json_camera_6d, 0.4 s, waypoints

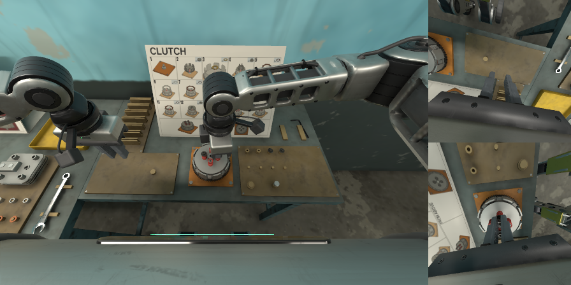R 11 28 454, 0 54 84, 10 84 -54, 8. L -250 28 406, 0 54 84, -100 -1 0, 22. Base. Head 0 57. Camera 490, 0 -54 -84
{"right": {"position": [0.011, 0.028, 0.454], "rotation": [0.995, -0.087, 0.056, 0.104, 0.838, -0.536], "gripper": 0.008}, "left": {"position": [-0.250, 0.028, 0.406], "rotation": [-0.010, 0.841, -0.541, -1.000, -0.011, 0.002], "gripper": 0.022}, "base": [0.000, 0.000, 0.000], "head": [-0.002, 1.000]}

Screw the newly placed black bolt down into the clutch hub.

{"right": {"position": [0.011, 0.029, 0.454], "rotation": [0.659, 0.633, -0.406, -0.752, 0.556, -0.354], "gripper": 0.000}, "left": {"position": [-0.250, 0.029, 0.406], "rotation": [-0.010, 0.840, -0.543, -1.000, -0.013, -0.001], "gripper": 0.022}, "base": [0.000, 0.000, 0.000], "head": [0.000, 0.998]}
